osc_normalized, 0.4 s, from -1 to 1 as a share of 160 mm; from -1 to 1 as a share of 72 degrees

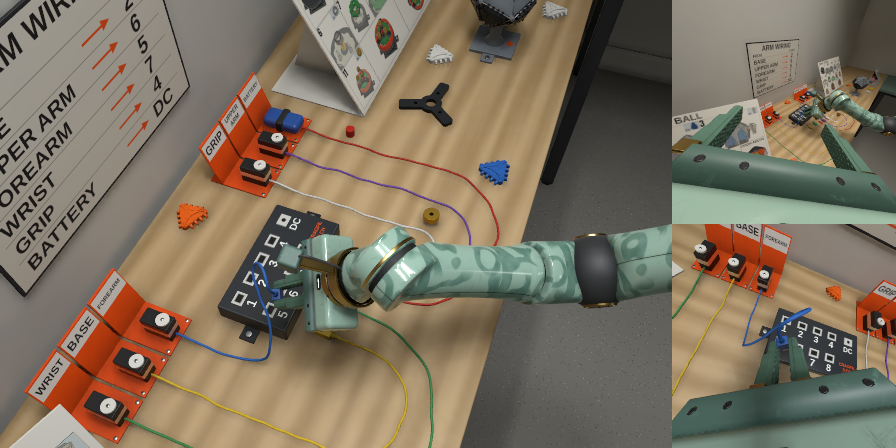R 635 -104 100, 70 1 -71, 40 -84 38, 14. L 454 296 404, 65 -72 -24, -76 -63 -18, 110. Base. Camera 392 231 826, 25 -52 -82, -92 -39 -4

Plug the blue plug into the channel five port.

[0.117, -0.025, -0.139, 0.272, 0.002, -0.285, 1.00, 0.000, 0.000, 0.000, 0.000, 0.000, 0.000, -1.00, 0.000, 0.000, 0.000]
